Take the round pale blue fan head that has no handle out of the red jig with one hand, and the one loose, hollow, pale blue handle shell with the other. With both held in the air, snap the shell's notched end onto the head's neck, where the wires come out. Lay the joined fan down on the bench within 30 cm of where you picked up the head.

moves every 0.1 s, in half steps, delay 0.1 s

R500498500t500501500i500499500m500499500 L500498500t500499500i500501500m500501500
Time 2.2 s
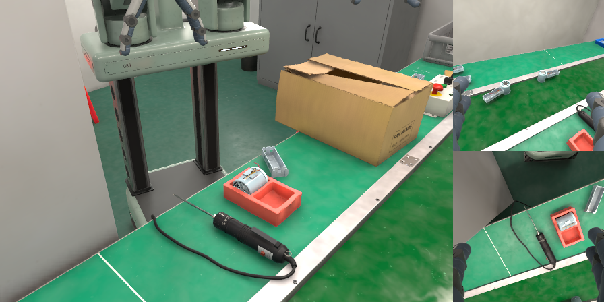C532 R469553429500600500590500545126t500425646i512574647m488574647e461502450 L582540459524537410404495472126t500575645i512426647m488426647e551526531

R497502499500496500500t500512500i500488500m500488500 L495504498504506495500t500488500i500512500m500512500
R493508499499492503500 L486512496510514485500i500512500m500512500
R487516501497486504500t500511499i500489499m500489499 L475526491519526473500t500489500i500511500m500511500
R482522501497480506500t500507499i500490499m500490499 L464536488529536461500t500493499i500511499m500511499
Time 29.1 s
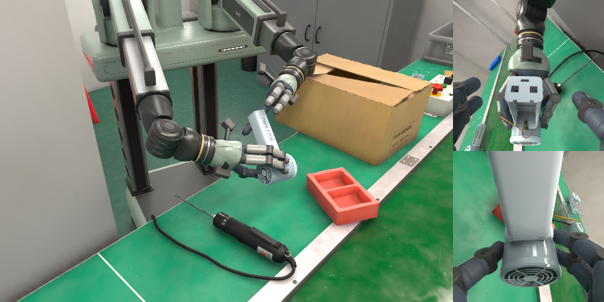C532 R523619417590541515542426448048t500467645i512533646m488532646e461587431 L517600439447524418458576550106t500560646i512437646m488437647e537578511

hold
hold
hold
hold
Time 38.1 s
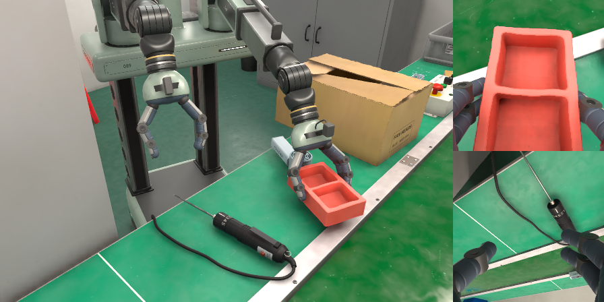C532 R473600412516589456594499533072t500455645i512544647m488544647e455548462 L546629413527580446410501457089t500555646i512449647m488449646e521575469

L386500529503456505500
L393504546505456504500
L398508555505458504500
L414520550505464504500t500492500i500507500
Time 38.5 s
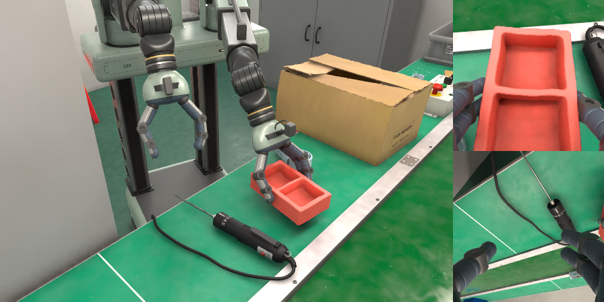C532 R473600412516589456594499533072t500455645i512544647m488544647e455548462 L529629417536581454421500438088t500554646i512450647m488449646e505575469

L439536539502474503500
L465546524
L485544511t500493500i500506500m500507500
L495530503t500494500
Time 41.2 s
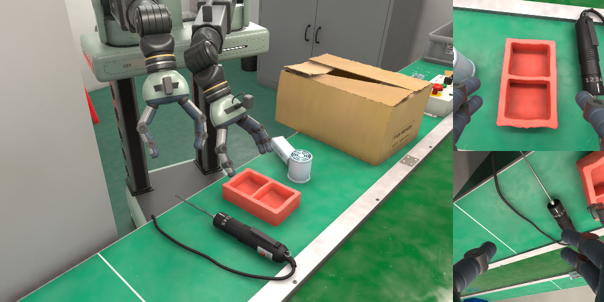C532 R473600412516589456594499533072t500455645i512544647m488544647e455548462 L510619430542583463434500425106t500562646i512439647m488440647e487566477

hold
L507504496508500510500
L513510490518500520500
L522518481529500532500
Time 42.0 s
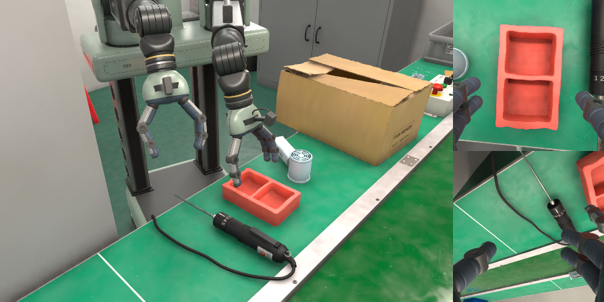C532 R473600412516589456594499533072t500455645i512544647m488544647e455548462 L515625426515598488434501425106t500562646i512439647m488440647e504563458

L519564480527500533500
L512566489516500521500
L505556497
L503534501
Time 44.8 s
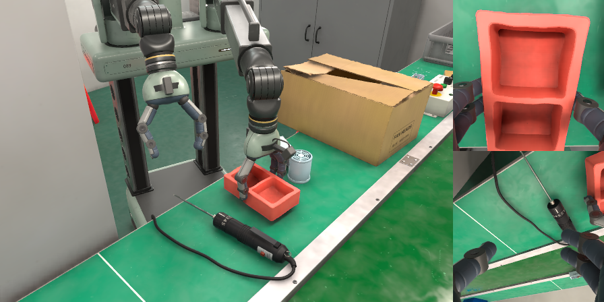C532 R473600412516589456594499533072t500455645i512544647m488544647e455548462 L517633423500600500422500438086t500552646i512449647m488449647e514569448

L500492500500622500500t500486500i500510500m500510500
L500494500500632500500t500484500i500512500m500512500
L500496500500638500500t500482500i500513500m500514500
L500496500500640500500t500480499i500515500m500516500
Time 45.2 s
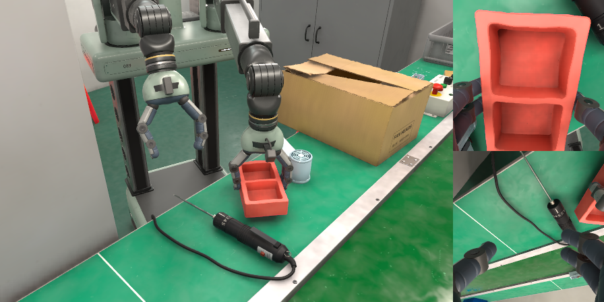C532 R473600412516589456594499533072t500455645i512544647m488544647e455548462 L517632423500600500400500510087t500552646i512448647m488448647e514568448

L500498500500640500500t500481499
L501498502500640500500t500482499m500515500
L501498502500640500500
L501496502500640500500t500484500i500513500m500513500
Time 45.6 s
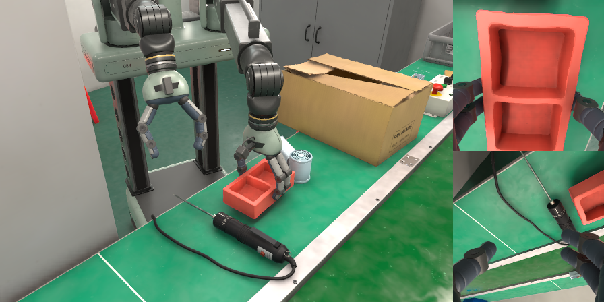C532 R473600412516589456594499533072t500455645i512544647m488544647e455548462 L517632423500600500431500573085t500551646i512449647m488449647e514568448

L500498500500638500500i500512500m500512500
L500500500500634500500t500485500i500511500
L500506500500626500500t500486500m500511500
L500512500500616500500t500487500i500510500
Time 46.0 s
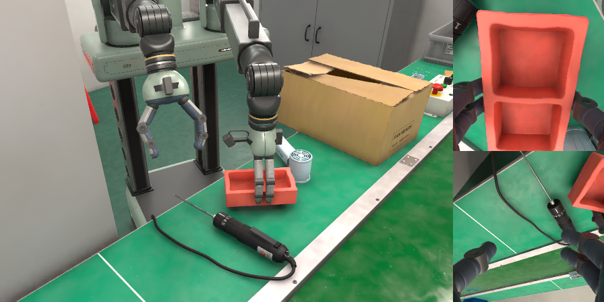C532 R473600412516589456594499533072t500455645i512544647m488544647e455548462 L517632423500600500504500600084t500551646i512449647m488449647e514568448

L501518502500594500500m500510500
L501522502500568500500
L501522502500542500500t500487500i500509500
L500520500
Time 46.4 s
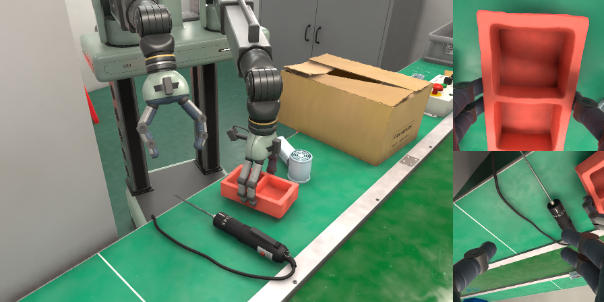C532 R473600412516589456594499533072t500455645i512544647m488544647e455548462 L517635423500600500559500581085t500551646i512449647m488449647e514571448

L498514501
hold
hold
hold
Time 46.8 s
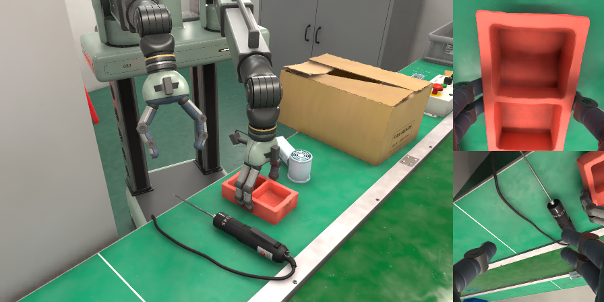C532 R473600412516589456594499533072t500455645i512544647m488544647e455548462 L517638423500600500566500575085t500551646i512449647m488449647e514573448

L501500502t500490500i500508500m500508500
Lt500497500i500503500m500503500
Lt500501500i500499500m500499500
L500500500t500503500i500497500m500497500
Lt500504500i500495500m500495500
L500500500t500510500i500490500m500490500
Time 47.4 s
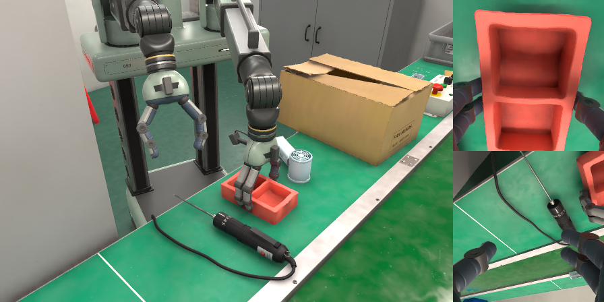C532 R473600412516589456594499533072t500455645i512544647m488544647e455548462 L517638423500600500566500575091t500555646i512446647m488446647e514573448

Lt500510499i500492500m500492500
Lt500506500i500496500m500496500
Lt500501500
hold
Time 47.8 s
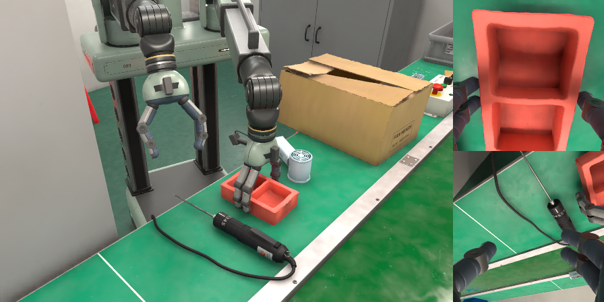C532 R473600412516589456594499533072t500455645i512544647m488544647e455548462 L517638423500600500566500575108t500564645i512439647m488439647e514574448

Lt500499500
hold
L500494500
L500474500
L501448502
L499418514
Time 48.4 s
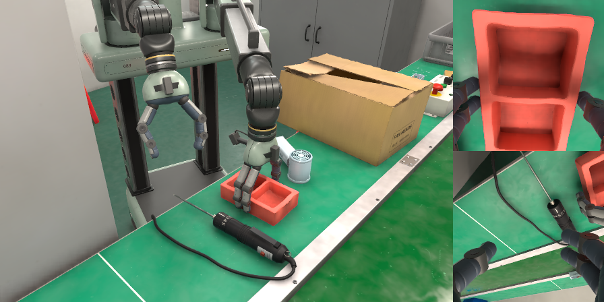C532 R473600412516589456594499533072t500455645i512544647m488544647e455548462 L517637423500600500566500575106t500562646i512439647m488439647e514573448

L497402527
L494404535
L495420537
L497450527
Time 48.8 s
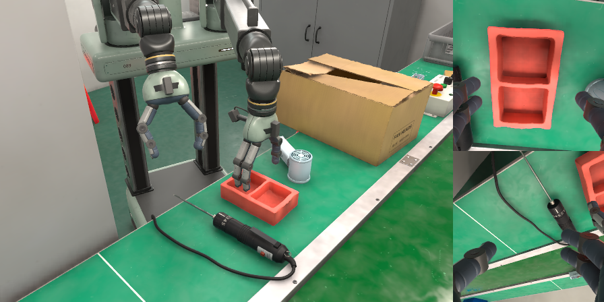C532 R473600412516589456594499533072t500455645i512544647m488544647e455548462 L516621427500600500566500575106t500562646i512439647m488439647e513558453

hold
hold
hold
hold
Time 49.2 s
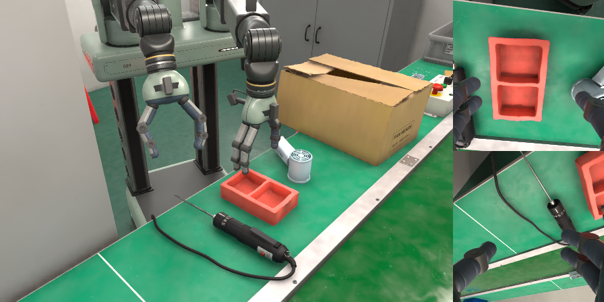C532 R473600412516589456594499533072t500455645i512544647m488544647e455548462 L516617430500600500566500575106t500562646i512439647m488439647e513555455

hold
hold
hold
hold
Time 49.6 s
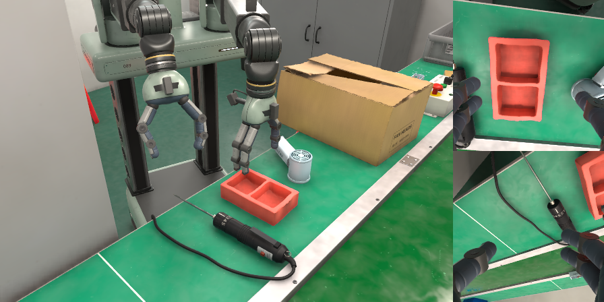C532 R473600412516589456594499533072t500455645i512544647m488544647e455548462 L516617430500600500566500575106t500562646i512439647m488439647e513555455

hold
hold
hold
hold
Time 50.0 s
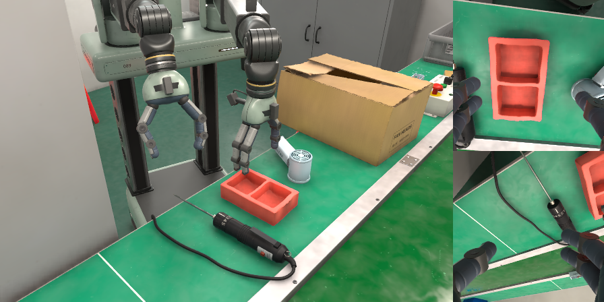C532 R473600412516589456594499533072t500455645i512544647m488544647e455548462 L516617430500600500566500575106t500562646i512439647m488439647e513555455

done
